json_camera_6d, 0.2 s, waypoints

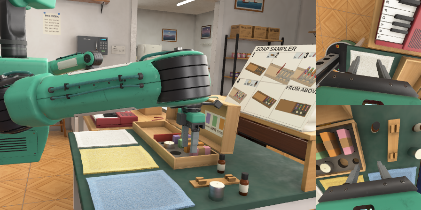R 104 137 925, -4 98 18, 35 18 -92, 55. L -315 -15 1348, -4 98 17, 94 -2 35, 51. Base. Camera 379, 5 -98 -17
{"right": {"position": [0.104, 0.137, 0.925], "rotation": [0.936, -0.032, 0.351, 0.351, 0.184, -0.918], "gripper": 0.055}, "left": {"position": [-0.315, -0.015, 1.348], "rotation": [-0.345, -0.176, 0.922, 0.938, -0.022, 0.347], "gripper": 0.051}, "base": [0.000, 0.000, 0.000]}

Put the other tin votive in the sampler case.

{"right": {"position": [0.120, 0.146, 0.880], "rotation": [0.936, -0.034, 0.351, 0.351, 0.183, -0.918], "gripper": 0.055}, "left": {"position": [-0.315, -0.015, 1.348], "rotation": [-0.345, -0.176, 0.922, 0.938, -0.024, 0.346], "gripper": 0.051}, "base": [0.000, 0.000, 0.000]}
